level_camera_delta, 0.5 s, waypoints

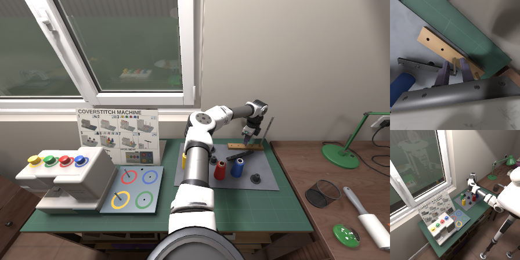R 298 591 562, 0 100 0, 67 1 74, 26. Base. Head 0 42. Camera 659, 0 67 74, 100 0 0

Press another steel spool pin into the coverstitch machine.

R500500500500499500474 B500500500
